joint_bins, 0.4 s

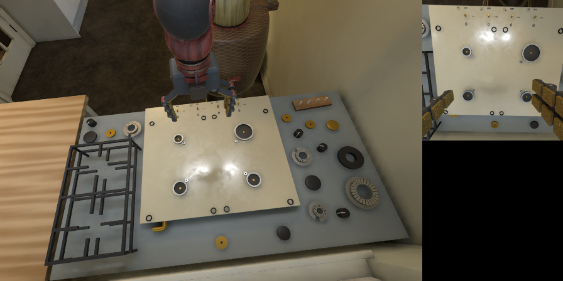R joints 21 2 35 96 0 47 -20, 509 -177 309, 0 0 -100, 0 100 0, 132. Torso joints 388. Base. Camera 795 -183 747, -42 4 -91, 17 98 -4

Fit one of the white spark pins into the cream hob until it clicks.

128 128 128 128 128 128 128 255 128 138 128 131
